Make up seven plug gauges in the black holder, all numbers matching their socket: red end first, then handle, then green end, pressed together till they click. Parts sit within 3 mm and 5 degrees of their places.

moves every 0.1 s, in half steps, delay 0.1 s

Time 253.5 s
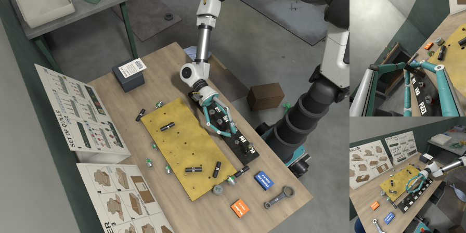C561 R555708348548509413487599503013t500488698i512507699m489506699e546652483

R531524499
hold
hold
hold
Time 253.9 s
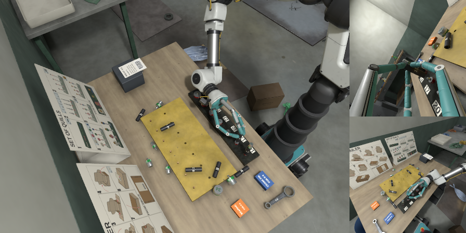C561 R559711348545504411498600503013t500489698i512507699m489507700e548655483

hold
R503500500503500500500
R501504501507500502500t500507498i482494494m518493493
R501506501508500503500
R501510501
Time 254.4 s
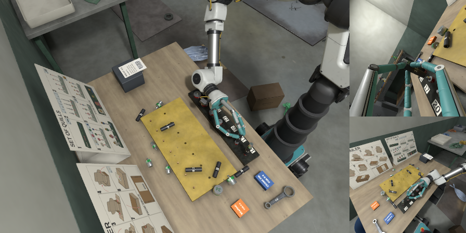C561 R559712348544506411498600505013t500489698i512508699m489507700e548654483

R503512500e495496497
R503514500
R503514500
R503514500
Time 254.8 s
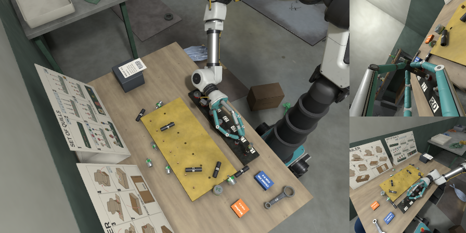C561 R559714348544508411497600507013t500489698i512508699m489507700e547654482

R503512500
R504512499
R504514499499500499500
R504514499
